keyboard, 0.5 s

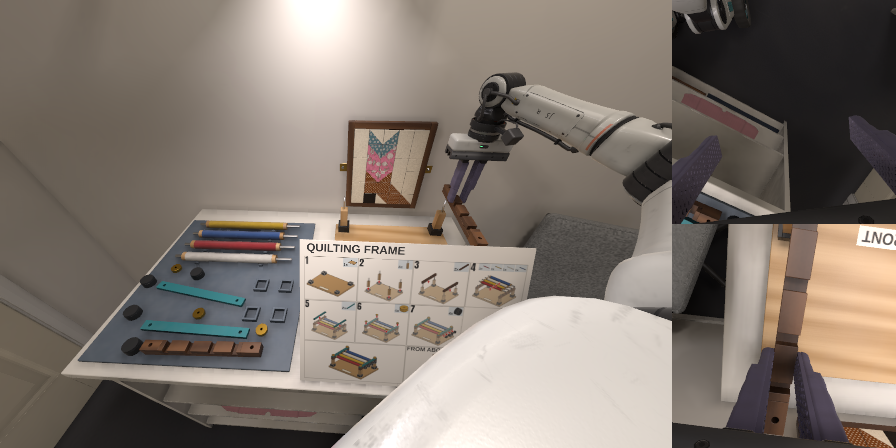R 338 346 526, 0 100 -1, -100 0 9, 21. L -437 349 -81, 0 100 0, -82 0 -57, 128. Base. Head -34 40. Camera 553, 0 64 77, 100 0 0

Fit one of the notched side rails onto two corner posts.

R> d5 f11 w2 q2 x21
